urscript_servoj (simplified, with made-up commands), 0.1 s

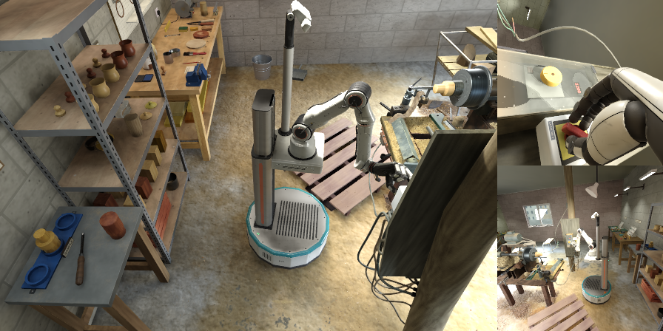R joints 17 35 135 81 -132 -13, 544 -336 247, 15 -99 0, 75 12 65, 20, tips 22 45 176, 34 86 178, 9 86 178, -14 57 94, -30 55 85. Torso joints 574. Base. Camera 76 -1330 1387, -18 67 -72, 98 20 -5
servoj([0.2931, 0.6156, 2.3555, 1.4203, -2.3115, -0.2214])
rq_move(217)
set_thumb([0.022, 0.045, 0.176])
set_index([0.034, 0.086, 0.178])
set_middle([0.009, 0.086, 0.178])
set_ring([-0.014, 0.057, 0.094])
set_little([-0.030, 0.055, 0.085])
set_torso([0.574])
set_base([0.000, 0.000, 0.0000])

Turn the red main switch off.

rq_move(232)
set_thumb([0.022, 0.049, 0.176])
set_index([0.034, 0.082, 0.178])
set_middle([0.009, 0.081, 0.178])
set_little([-0.030, 0.056, 0.085])
set_base([0.000, 0.000, 0.0003])
